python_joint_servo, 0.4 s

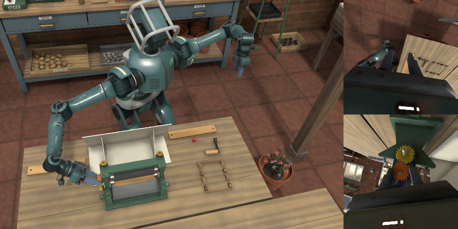R joints 119 111 -114 75 -43 80 68, 337 -587 159, 62 59 -53, -79 45 -42, 41. L joints 129 67 -99 107 -67 111 -76, 376 330 314, 0 0 -100, 87 -49 0, 38. Torso joints 346. Base. Camera 1053 -898 1372, -47 50 -73, 69 72 5
right.servo_j([2.077, 1.938, -1.989, 1.309, -0.750, 1.393, 1.183])
right.gripper.move(0.041)
left.servo_j([2.245, 1.161, -1.721, 1.859, -1.167, 1.942, -1.334])
left.gripper.move(0.038)
torso.move(0.346)
base.move(0.000, 0.000, 0.000)

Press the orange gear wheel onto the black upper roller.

right.servo_j([2.072, 1.942, -1.988, 1.333, -0.753, 1.375, 1.196])
right.gripper.move(0.032)
left.servo_j([2.244, 1.161, -1.722, 1.857, -1.168, 1.942, -1.336])
